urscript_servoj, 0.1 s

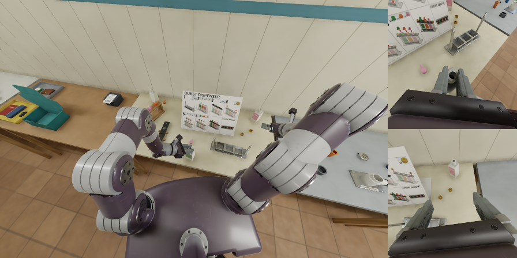R joints 58 14 30 110 112 28 30, 375 -512 1116, 65 -22 -73, -26 -96 6, 94. L joints -12 25 61 94 119 52 0, 366 -38 980, 22 -76 -61, -96 -28 0, 23. Torso joints 845. Base. Camera 13 -12 1709, 56 -8 -82, -14 -99 0
servoj([1.0159, 0.2479, 0.5287, 1.9283, 1.9491, 0.4840, 0.5194]) # right
rq_move(0) # right
servoj([-0.2172, 0.4377, 1.0622, 1.6480, 2.0772, 0.9135, -0.0067]) # left
rq_move(194) # left
set_torso([0.845])
set_base([0.000, 0.000, 0.0000])

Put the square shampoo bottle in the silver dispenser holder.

servoj([-0.2185, 0.3933, 1.0449, 1.6870, 2.0604, 0.9049, 0.0207]) # left
rq_move(252) # left
